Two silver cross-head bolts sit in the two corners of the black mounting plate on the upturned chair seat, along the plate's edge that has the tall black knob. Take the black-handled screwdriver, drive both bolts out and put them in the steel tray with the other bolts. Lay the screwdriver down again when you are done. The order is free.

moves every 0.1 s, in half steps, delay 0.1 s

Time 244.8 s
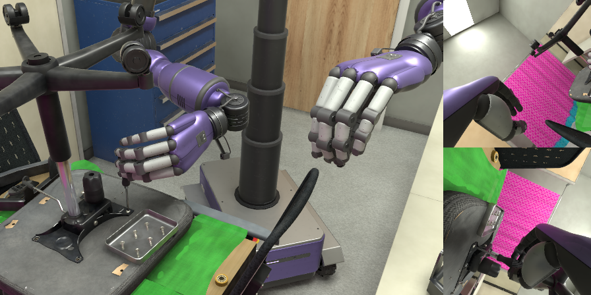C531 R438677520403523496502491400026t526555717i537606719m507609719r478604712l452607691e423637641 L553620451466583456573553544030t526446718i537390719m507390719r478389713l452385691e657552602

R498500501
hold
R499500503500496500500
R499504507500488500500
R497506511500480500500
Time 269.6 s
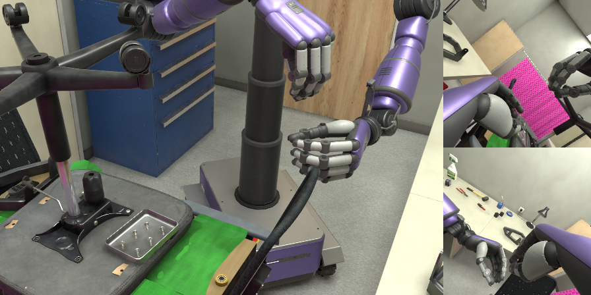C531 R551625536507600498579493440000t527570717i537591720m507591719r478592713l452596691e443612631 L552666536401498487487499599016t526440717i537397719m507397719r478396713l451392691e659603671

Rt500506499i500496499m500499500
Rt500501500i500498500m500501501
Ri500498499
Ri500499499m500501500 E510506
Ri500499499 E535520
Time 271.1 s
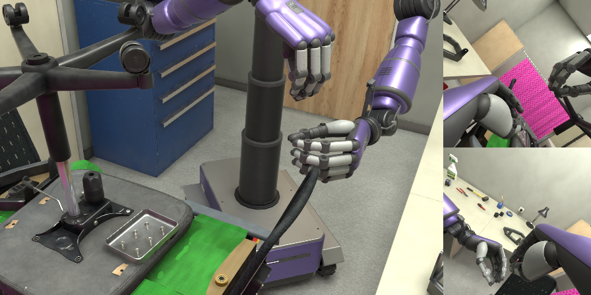C531 R551625536507600498579493440000t526571717i537592719m507590719r478592713l452596691e443612631 L552666536401498487487500599016t526440717i537397719m507397719r478396713l451392691e659603671

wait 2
R499504506500494500500t501500500i500499500m500502501r500502500l500501500 L510500516502498502500
R500512512500488500500t500490501i500511502m500512502r500512501l499511501 L520502528503496507500
R501522516498484500500t501481501i501522501m500526501r500526501l501517501 L534508542507492509500
R501528520498478498500t500472501i500528500m500530500r501522500l501521500 L543508549508490513500
R502534525498472498500t500477500i499519499m500521499r501512499l501515500 L555510564510488516500
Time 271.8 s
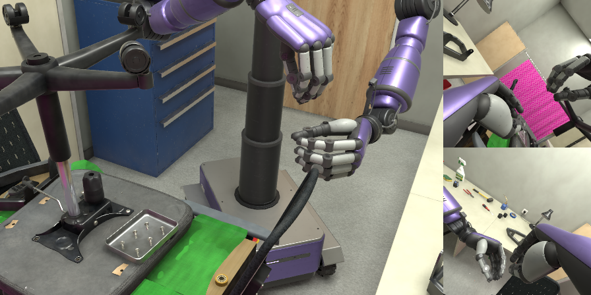C531 R551628538507600497585493448024t527558718i538607721m507609720r478610714l452610692e438611630 L557667542402494483483495598016t526439717i537397719m507397719r478396713l451392691e664606681

R502540525498466498500i499512499r500511499l500513499 L565510571509486518500
R502544527498464498500l499510499 L573508575510486516500
R502542527498464498500m500501500 L573504575510486516500
R504540527498466498500e495488469 L573502573508488515500
R502540527498466498500e501488468 L571500572506490515500
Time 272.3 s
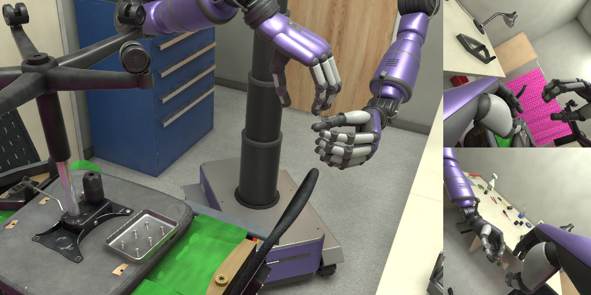C531 R552639544508600498597492479058t526539718i537624719m507624719r478625713l452628691e429608626 L576668559406486469471483594016t526439717i537397719m507397719r478396713l451392691e675608708

R502540525500464498500e504488462 L574496571504490515500
R504540523498464500500 L574492571502490512500
R504538523498466500500 L574490571502490511500
R504538525498466500500 L574486569502490511500
R504536523498466500500 L572484570502492511500
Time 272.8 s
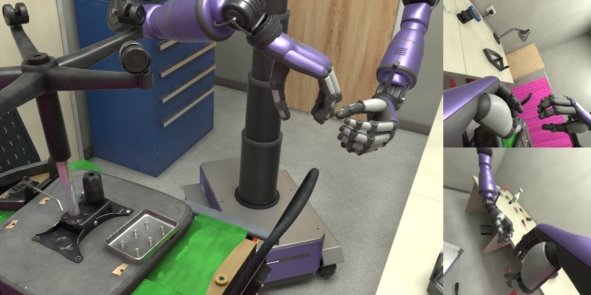C531 R554651551508600498599492513059t526539718i537624719m507624719r478625713l452628691e427605620 L596666577411482458463475589016t526439717i537397719m507397719r478396713l451392691e684603731

R504536523500464500500 L570482570502492511500
R505536521500464500500 L570476570501492508500
R505534521498466500500 L568472570499494506500
R504532523498466500500 L568468570499494506500
R505532521498466502500 L566464569499494506500
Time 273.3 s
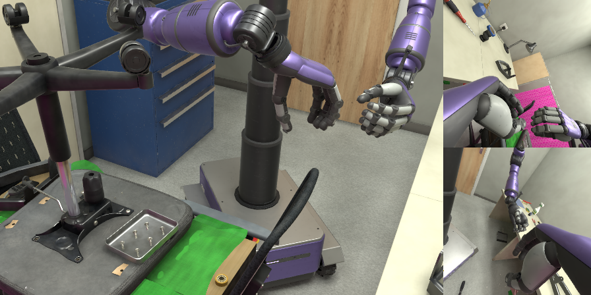C531 R555661556508600499588493546059t526539718i537624719m507624719r478625713l452628691e431602611 L615660594415481450457469585016t526439717i537397719m507397719r478396713l451392691e695593751

R505532519498466502500 L564458569499496506500
R507530519498466502500 L560454568499496506500
R507530519496464501500 L556450568499498504500e538450539
R507528519496464501500 L549448563e538450530
R507528517497466504500 L530464539e525474506
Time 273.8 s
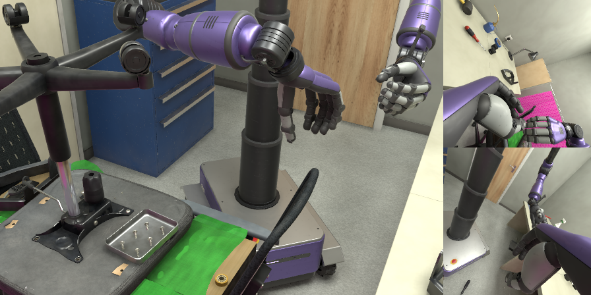C531 R557670561507600499567496574059t526539718i537624719m507624719r478625713l452628691e439600603 L632648612417483446454466582016t526439717i537397719m507397719r478396713l451392691e707575769

R508528515497466504500 L510488516495500505500e507502483
R507528517497466504500
R507526517496466501500
R507526517496466501500
R509524518495466503500
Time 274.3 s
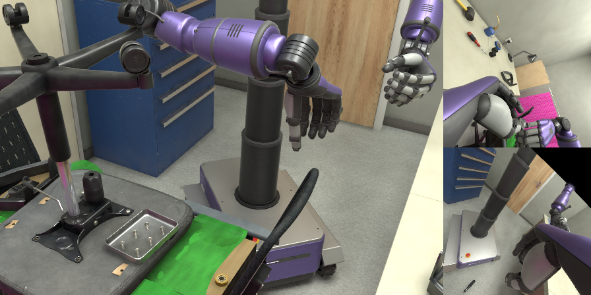C531 R559678565506600498539500592059t526539718i537624719m507624719r478625713l452628691e449597596 L634646615418481447454466582016t526439717i537397719m507397719r478396713l451392691e707575769

R508524515497466504500
R510524514497466504500
R508522513495466503500e565476464
R510520516495466503500e562468457
R508520513495466503500e563470464
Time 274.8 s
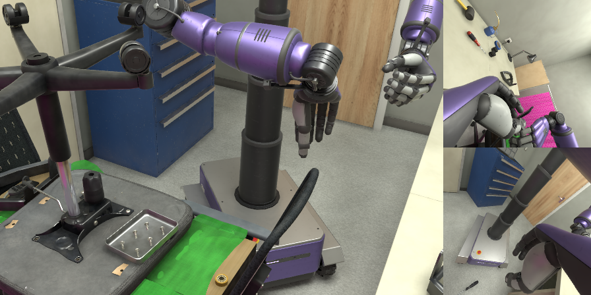C531 R561686569504600496505504600059t526539718i537624719m507624719r478625713l452628691e461592589 L634645615418481447454467582016t526439717i537397719m507397719r478396713l451392691e707575769

R508520511495466503500e569476475
R508520513497466504500e572482483
R510518514497466506500
R510518514495466505500
R510518512495464503500
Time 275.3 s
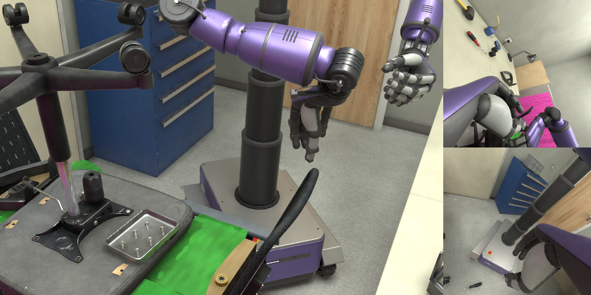C531 R564692572502600493471507596059t526539718i537624719m507624719r478625713l452628691e474589586 L634645615418481447454466582016t526439717i537397719m507397719r478396713l451392691e707575769

R510518512495464503500
R508518511495466505500
R510514512495466505500
R510514512495466505500
R511514510495466505500
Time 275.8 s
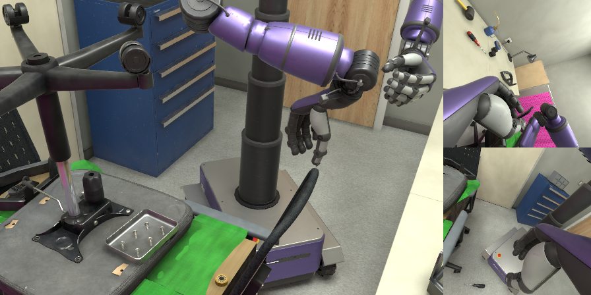C531 R567697574501599490440509580059t526539718i537624719m507624719r478625713l452628691e486586587 L634645615418481447454466582016t526439717i537397719m507397719r478396713l451392691e707575769

R511514510495466505500
R511512508495466505500
R511510510495468505500e559478501
R507506507495482503500e545480497
hold
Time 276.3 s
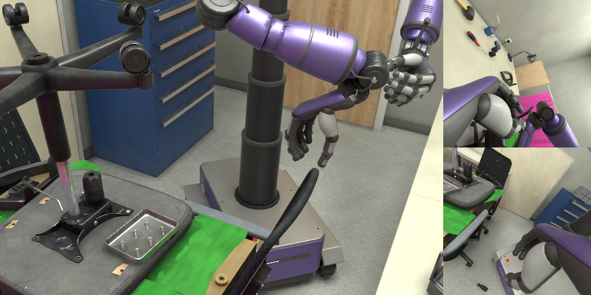C531 R569701576500599485418509556059t526539718i537624719m507624719r478625713l452628691e495583587 L634645615418480447454467582016t526439717i537397719m507397719r478396713l451392691e707575769

R498498502502502500500
hold
hold
hold
hold
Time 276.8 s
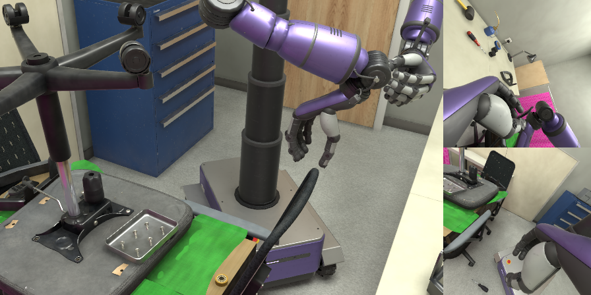C531 R570701575500599485418508556059t526539718i537624719m507624719r478625713l452628691e496583587 L634645615418480447454467582016t526439717i537397719m507397719r478396713l451392691e707575769

hold
R498504502 L500504502
R498512502e517510505 L500512502e505520479
R497518504e515522505 L499520504e507528479
R499524504e515528505 L500526502e507534479
R500528502e517528505 L500528502e505540479
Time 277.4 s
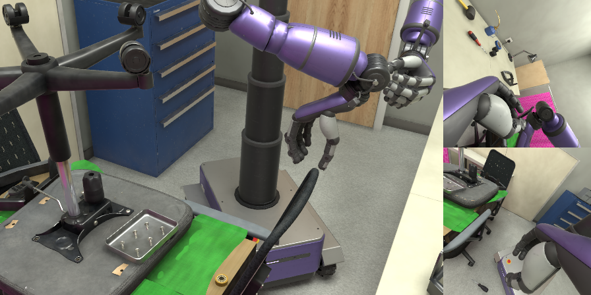C531 R569705576500599486418508556059t526539718i537624719m507624719r478625713l452628691e495588588 L634649615418481447454466582016t526439717i537397719m507397719r478396713l451392691e708578768

R498536502e519534505 L498536502e505546479
R498542502e519538505 L497542504e504550478
R500546502e521540507 L497548504e502552478
R500548502e523540510 L499550504e502554476
R500546502e519538507 L500546502e502552478
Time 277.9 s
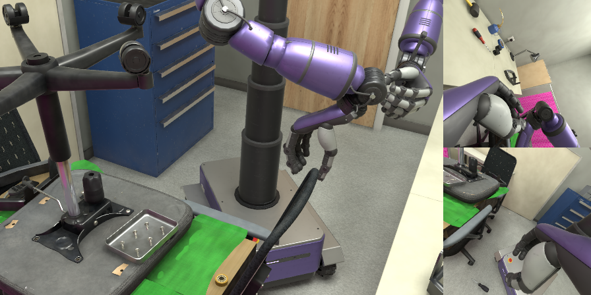C531 R569717575500599486418508557059t526539718i537624719m507624719r478625713l452628691e496600589 L634660615418480447454467583016t526439717i537397719m507397719r478396713l451392691e709590767

R499540504e518538503 L500540500e503548480
R499538504e516538503 L498538502e505546483
R497542504e516538503 L499542504e503548482
R498540502e516538503 L499540504e503548484
R500538502e516538503 L500540502e503548484
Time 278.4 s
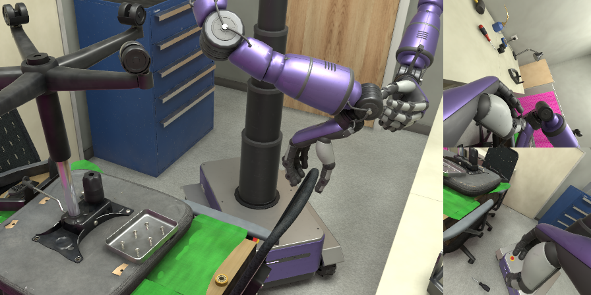C531 R569729576500599485418508556059t526539718i537624719m507624719r478625713l452628691e496612590 L634672615418480447454467582016t526439717i537397719m507397719r478396713l451392691e709601766

R500538502e518538503 L498540502e503550484
R498542502e518538503 L498544502e503550482
R500542502e516538503 L500540502e503548484
R500542502e518538503 L500540502e503548484
R500540502e516538503 L500540502e503548484
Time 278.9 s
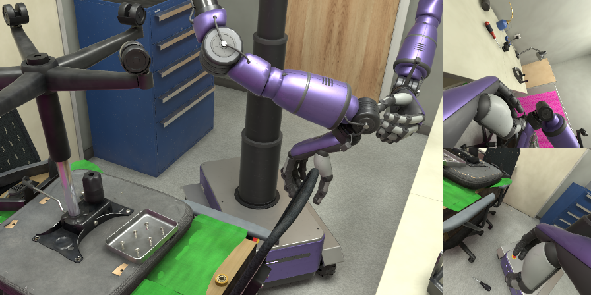C531 R570740576500599485418508556059t526539718i537624719m507624719r478625713l452628691e496624590 L634684615418480447454467583016t526439717i537397719m507397719r478396713l451392691e710612766

R498542502e516540503 L499544504e501550484
R498540502e516540503 L500542502e503550484
R497540504e514538500 L500540502e503548484
R499540504e516538503 L500540502e503548484
R500542502e518538503 L500542502e503548484
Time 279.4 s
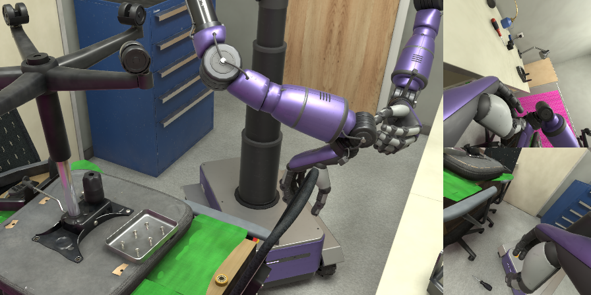C531 R569752576500599485418508556059t526539718i537624719m507624719r478625713l452628691e496636590 L634695615418480447454467583016t526439717i537397719m507397719r478396713l451392691e710623765

R500540502e516538503 L500540502e502548486
R500536502e514538500 L500538502e502548486
R497540504e514540502 L498540502e502548486
R500542502e516540503 L498542502e503548484
R500542502e516540503 L500544502e501550484
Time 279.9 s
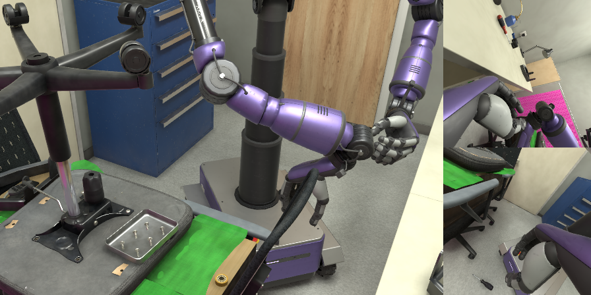C531 R569763576500599485418508556059t526539718i537624719m507624719r478625713l452628691e496648590 L634707615418480447454467583016t526439717i537397719m507397719r478396713l451392691e710635764

R500538502e514538500 L500540502e502548486
R498540502e514538500 L499540504e502546486
R498542502e516538501 L498540502e502546486
R500538502e514538500 L500540502e502546486
R500536502e514540500 L500538502e502546488
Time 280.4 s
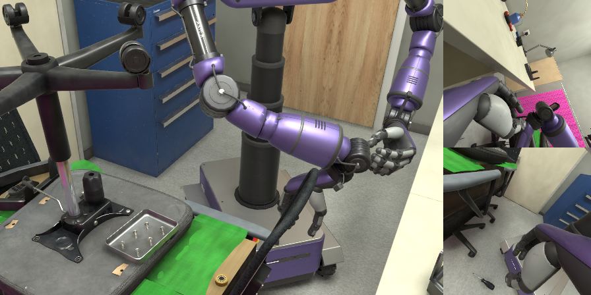C531 R569775576500599485418508556059t526539718i537624719m507624719r478625713l452628691e495659590 L634718615418480447454467583016t526439717i537397719m507397719r478396713l451392691e711646764

R500540502e514540502 L499542504e502548486
R498542502e514540500 L497542504e502548486
R498540502e512540500 L500542502e502548486
R500538500e512540500 L500538500e502546486
R498540502e514540500 L500540502e502546486
